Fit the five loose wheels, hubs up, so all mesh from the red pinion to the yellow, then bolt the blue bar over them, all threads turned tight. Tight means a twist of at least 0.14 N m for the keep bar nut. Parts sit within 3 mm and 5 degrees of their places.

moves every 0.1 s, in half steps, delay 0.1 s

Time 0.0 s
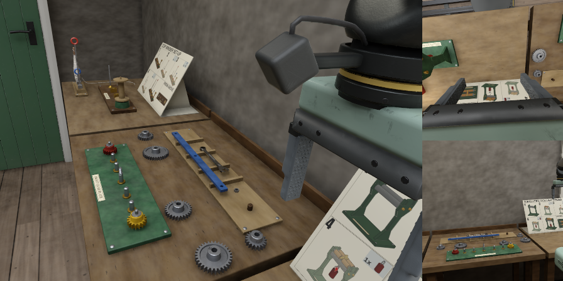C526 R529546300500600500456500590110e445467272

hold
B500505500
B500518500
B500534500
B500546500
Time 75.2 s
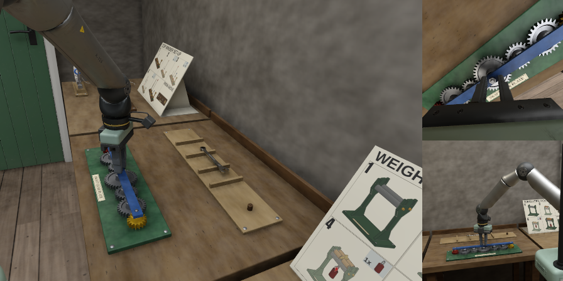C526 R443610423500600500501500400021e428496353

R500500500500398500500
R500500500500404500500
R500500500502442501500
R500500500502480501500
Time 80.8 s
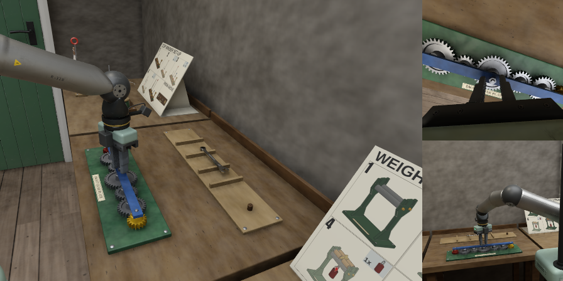C526 R443611423500600500576500435026e381522364

R500446500500500500528
R500426500
R500416500500500500530e501466481
R500416500e501470481
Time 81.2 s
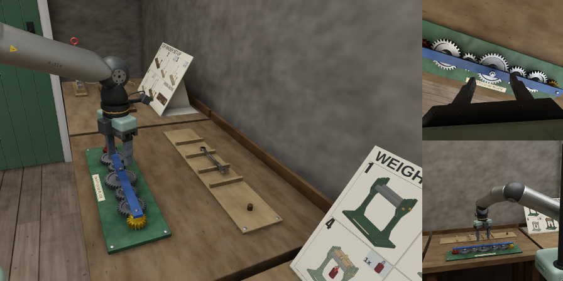C526 R443600423500600500576500435067e381517361

R500430500500500500513
R500450500
R500474500
R499490502
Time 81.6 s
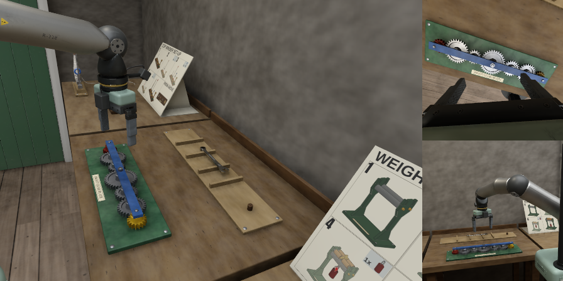C526 R443584422500600500576500435110e382511357

hold
hold
hold
hold
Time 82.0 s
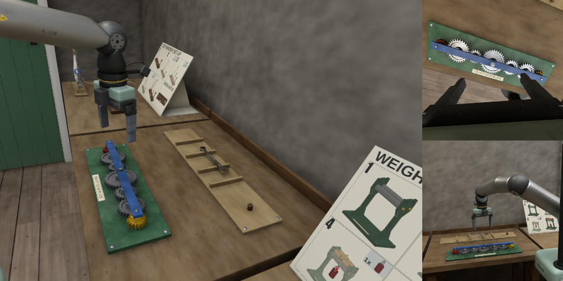C526 R443583423500600500576500435110e382510357

hold
hold
hold
hold
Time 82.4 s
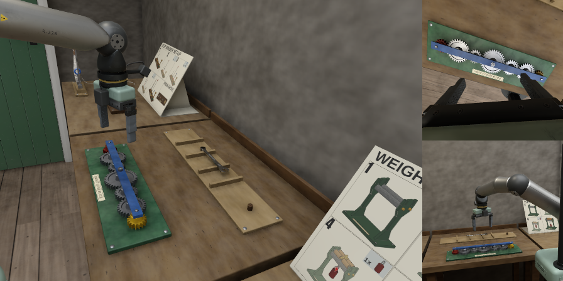C526 R443583423500600500576500435110e382510357

hold
hold
hold
hold
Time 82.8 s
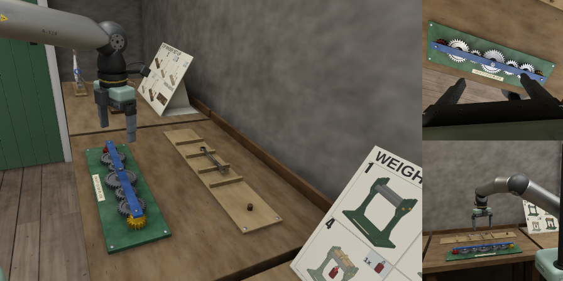C526 R443583423500600500576500435110e382510357

done
